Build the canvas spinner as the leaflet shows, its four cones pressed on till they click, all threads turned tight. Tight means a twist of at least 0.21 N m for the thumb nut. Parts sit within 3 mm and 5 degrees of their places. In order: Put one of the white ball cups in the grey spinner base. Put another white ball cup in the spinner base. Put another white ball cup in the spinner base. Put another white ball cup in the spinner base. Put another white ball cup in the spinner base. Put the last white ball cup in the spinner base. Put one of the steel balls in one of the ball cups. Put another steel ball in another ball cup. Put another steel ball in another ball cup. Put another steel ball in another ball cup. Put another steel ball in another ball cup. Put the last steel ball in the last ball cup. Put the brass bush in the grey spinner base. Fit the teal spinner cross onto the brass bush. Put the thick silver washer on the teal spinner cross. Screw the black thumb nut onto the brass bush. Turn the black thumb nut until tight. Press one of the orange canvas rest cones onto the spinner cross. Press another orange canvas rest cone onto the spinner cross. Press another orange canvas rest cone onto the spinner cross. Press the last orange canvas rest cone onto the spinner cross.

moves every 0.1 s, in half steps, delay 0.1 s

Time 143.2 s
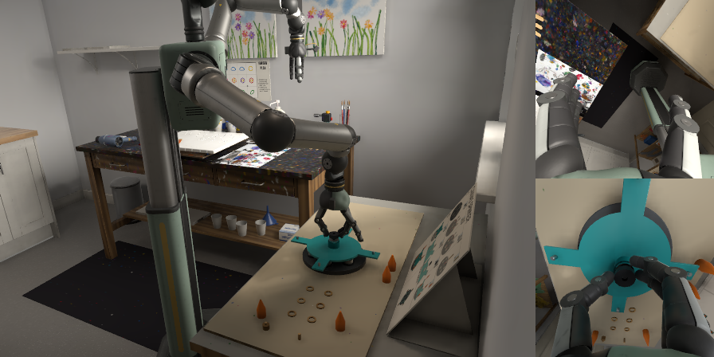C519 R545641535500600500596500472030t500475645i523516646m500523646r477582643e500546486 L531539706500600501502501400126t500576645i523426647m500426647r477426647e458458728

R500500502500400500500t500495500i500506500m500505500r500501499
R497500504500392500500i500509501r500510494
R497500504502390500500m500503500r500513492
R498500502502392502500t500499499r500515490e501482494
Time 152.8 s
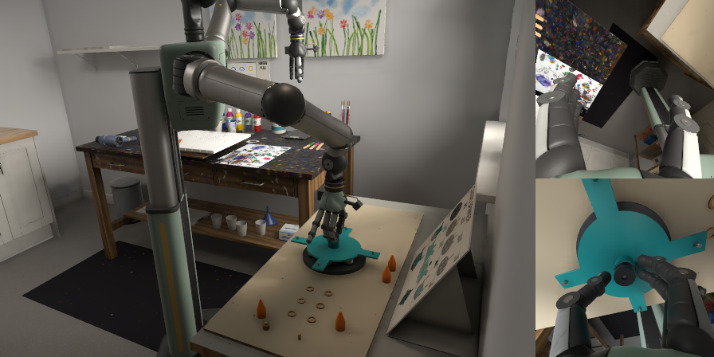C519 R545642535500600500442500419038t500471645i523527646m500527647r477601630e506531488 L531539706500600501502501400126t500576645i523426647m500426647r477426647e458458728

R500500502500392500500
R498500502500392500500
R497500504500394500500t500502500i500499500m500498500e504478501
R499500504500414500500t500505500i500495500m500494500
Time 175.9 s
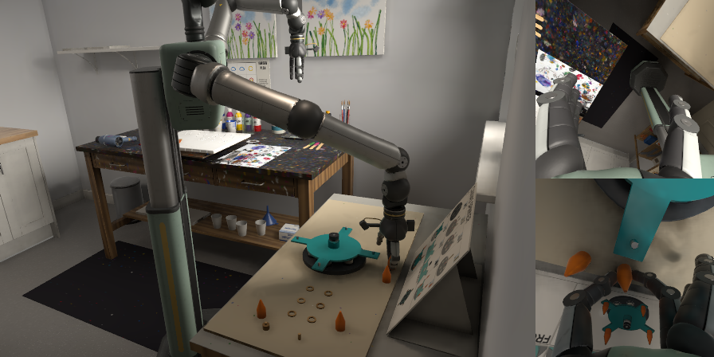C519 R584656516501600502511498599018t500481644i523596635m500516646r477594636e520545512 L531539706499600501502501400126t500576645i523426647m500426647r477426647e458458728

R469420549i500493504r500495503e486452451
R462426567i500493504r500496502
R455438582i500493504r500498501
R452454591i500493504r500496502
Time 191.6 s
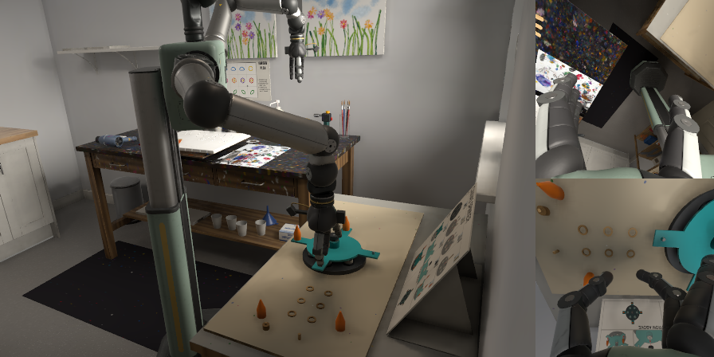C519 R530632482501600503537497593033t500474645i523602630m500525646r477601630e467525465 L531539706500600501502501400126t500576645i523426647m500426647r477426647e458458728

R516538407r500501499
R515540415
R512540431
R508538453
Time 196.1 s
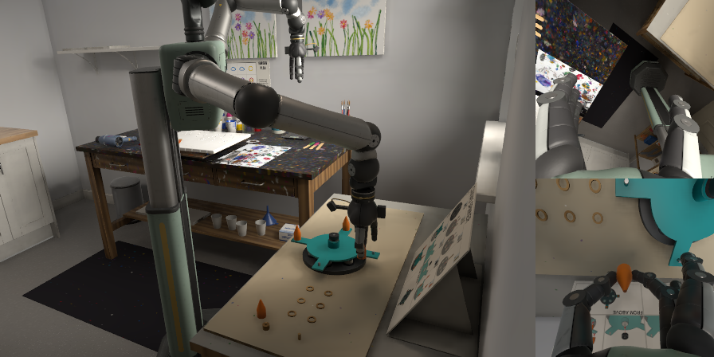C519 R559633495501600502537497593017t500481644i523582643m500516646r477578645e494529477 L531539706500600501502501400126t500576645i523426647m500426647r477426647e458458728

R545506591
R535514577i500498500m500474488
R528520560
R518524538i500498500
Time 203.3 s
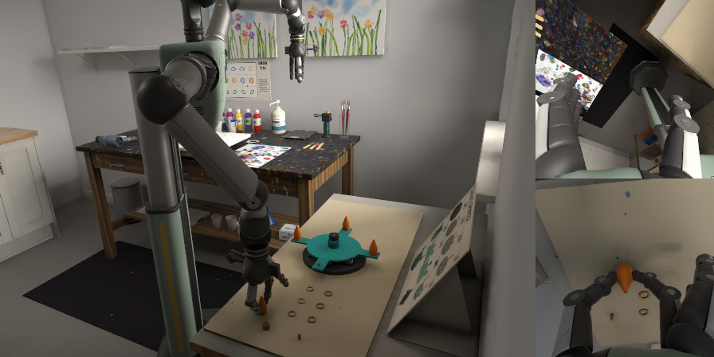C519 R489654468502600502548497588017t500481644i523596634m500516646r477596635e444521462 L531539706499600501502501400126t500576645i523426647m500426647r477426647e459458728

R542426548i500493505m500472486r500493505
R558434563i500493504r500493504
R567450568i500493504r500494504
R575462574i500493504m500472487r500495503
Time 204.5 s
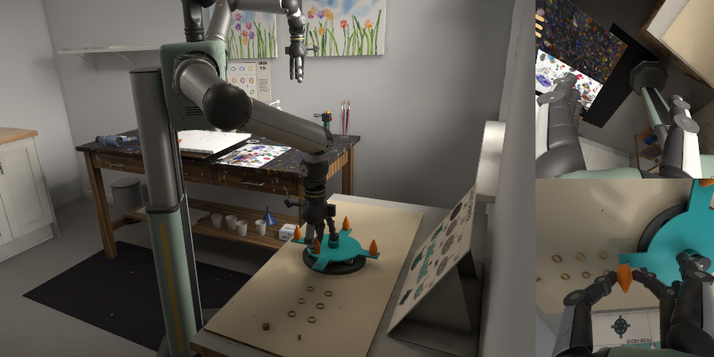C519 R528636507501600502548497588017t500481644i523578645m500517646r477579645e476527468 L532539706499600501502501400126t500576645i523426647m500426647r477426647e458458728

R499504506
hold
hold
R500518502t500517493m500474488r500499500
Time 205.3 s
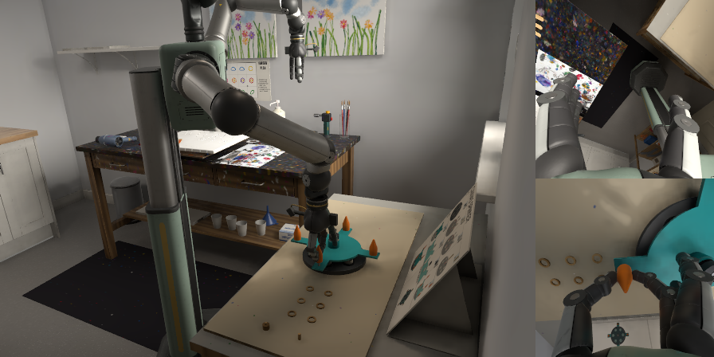C519 R529644508502600502548498588018t500481644i523578645m500517646r477578645e480531470 L531539706499600501502501400126t500576645i523426647m500426647r477426647e458458728

R497522504
R497522504
R498520502
R498518502
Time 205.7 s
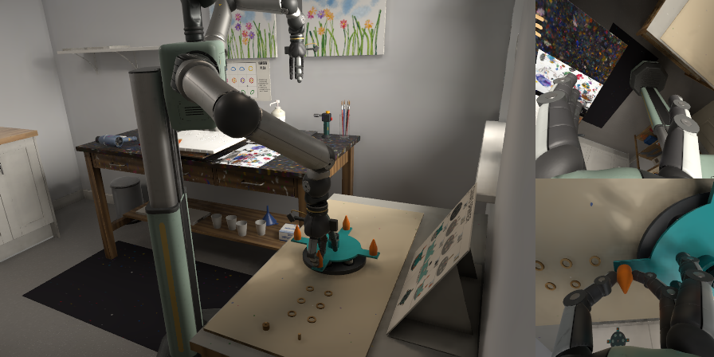C519 R530648507502600502548497587017t500482644i523578645m500517646r477578645e481532470 L531539706500600501502501400126t500576645i523426647m500426647r477426647e458458728

R496514501
R495498503t500519492m500472487
R495484503t500520492m500471486
R498484502
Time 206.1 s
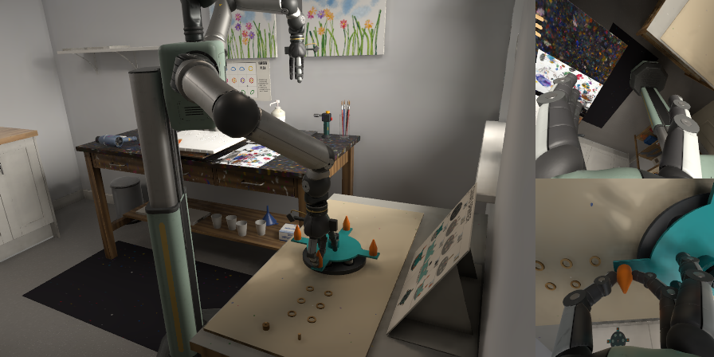C519 R529647507502600502548497587017t500481644i523578645m500516646r477578645e481533470 L531539706500600501502501400126t500576645i523426647m500426647r477426647e459458728

hold
Rt500518492m500471486
Rt500517493m500472487
R497494504t500513495m500479491
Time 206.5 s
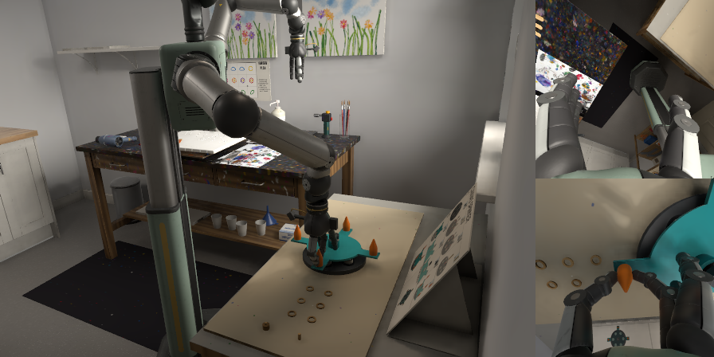C519 R529646507502600502548497587018t500482644i523578645m500517646r477578645e480532470 L531539706499600501502501400126t500576645i523426647m500426647r477426647e458458728

R497498504t500504499m500493498
R497502504t500500499m500501500
Rt500499500
R497496504
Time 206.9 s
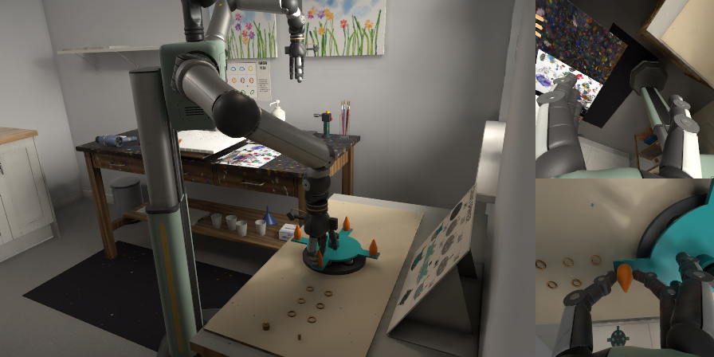C519 R529646507502600502548497587021t500480645i523578645m500519647r477578645e480532470 L531539706500600501502501400126t500576645i523426647m500426647r477426647e458458728

R498476502t500499500m500500499
R498452500
R489430492t500496500i500506497m500505500r500506497
R477418482t500492500i500514492m500508500r500515492
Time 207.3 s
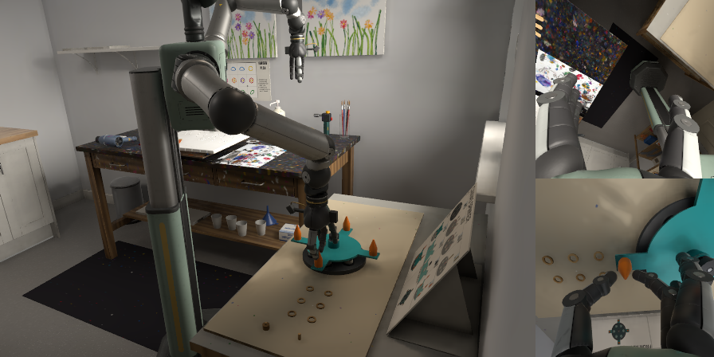C519 R529639507502600502548497588022t500479645i523578645m500519646r477578645e478530469 L531539706499600501502501400126t500576645i523426647m500426647r477426647e458458728

R460426459t500489500i500516491m500511500r500517490
R448442438t500487500i500515490m500512500r500516490
R440458427t500487500i500512491m500512500r500512491
R438470426t500487500i500508493m500512500
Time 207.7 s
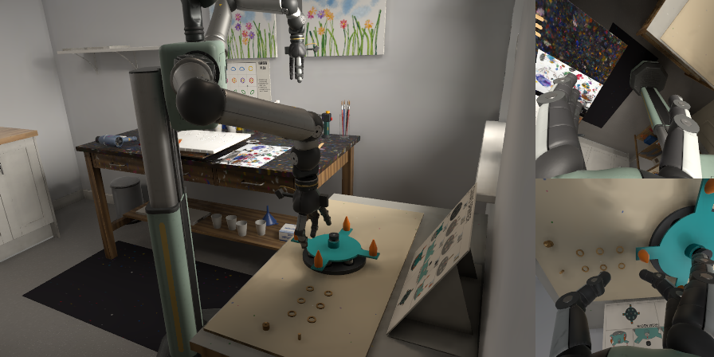C519 R520624496502600502548497588045t500468645i523595635m500531646r477597634e463523464 L531539706500600500502500400126t500576645i523426647m500426647r477426647e458458728

R445476434t500489500m500510500
R454482447i500503498r500504497
R473490471
Rr500503497
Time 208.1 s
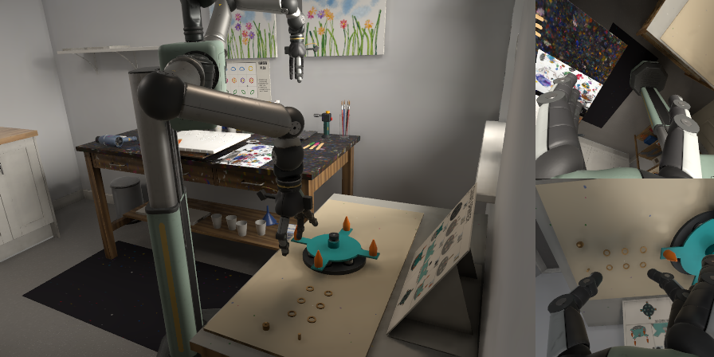C519 R509619482502600502548498588067t500457645i523602629m500542646r477601631e445519462 L531539706500600501502501400126t500576645i523426647m500426647r477426647e459458728

hold
hold
hold
R497498504502500500500
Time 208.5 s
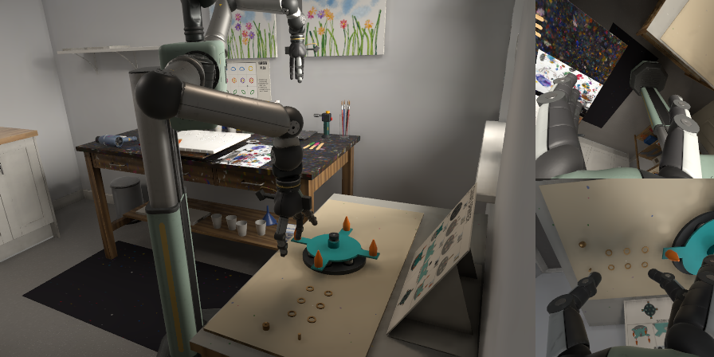C519 R509619481502600501548498588069t500456645i523602629m500542646r477603629e444519462 L532539706499600501502501400126t500576645i523426647m500426647r477426647e459458728

hold
hold
hold
hold
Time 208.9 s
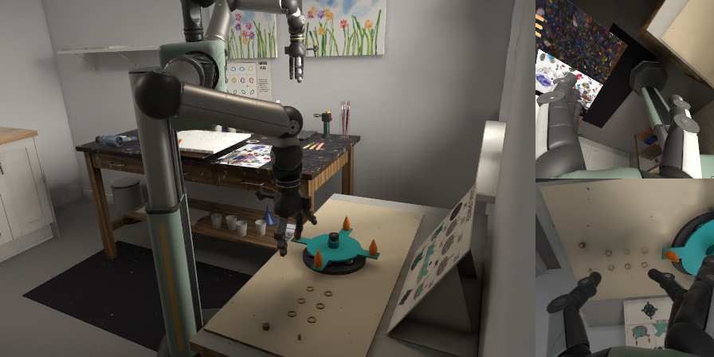C519 R509619481502600502548497588069t500456645i523602629m500542646r477603629e444519462 L531539706500600501502501400126t500576645i523426647m500426647r477426647e459458728

hold
hold
hold
hold
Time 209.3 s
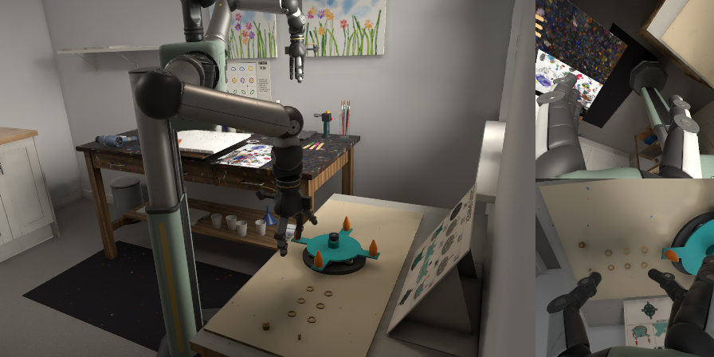C519 R509619481502600502548497588069t500456645i523602629m500542646r477603629e444519462 L531539706500600501502501400126t500576645i523426647m500426647r477426647e459458728

hold
hold
hold
hold
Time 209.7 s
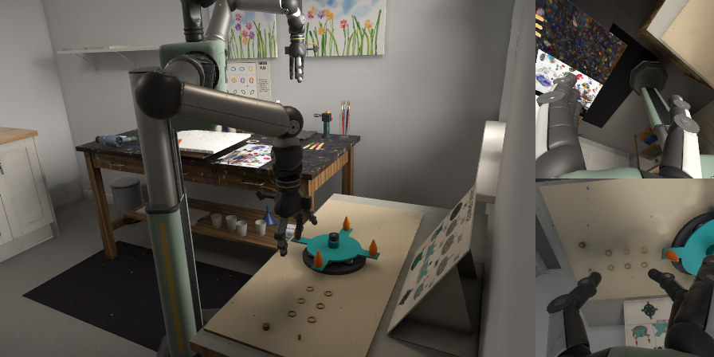C519 R509619481502600502548497588069t500456645i523602629m500542646r477603629e444519462 L531539706500600501502501400126t500576645i523426647m500426647r477426647e459458728

done
